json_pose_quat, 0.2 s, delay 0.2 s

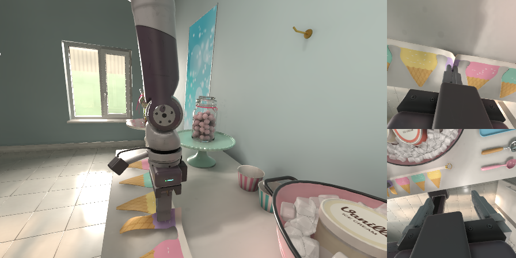R 390 -333 328, 0 0 -100, 0 -100 0, 94. L 400 104 37, 1 0 -100, 0 -100 0, 3. Camera 331 -220 314, 35 90 -25, 94 -35 7
{"right": {"position": [0.390, -0.333, 0.328], "rotation": [0.000, -1.000, 0.000, 0.001], "gripper": 0.094}, "left": {"position": [0.400, 0.104, 0.037], "rotation": [0.002, 1.000, 0.000, 0.005], "gripper": 0.003}}

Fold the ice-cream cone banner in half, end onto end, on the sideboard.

{"right": {"position": [0.389, -0.333, 0.328], "rotation": [0.000, -1.000, 0.000, 0.000]}, "left": {"position": [0.398, 0.092, 0.138], "rotation": [0.001, 1.000, -0.001, 0.002]}}
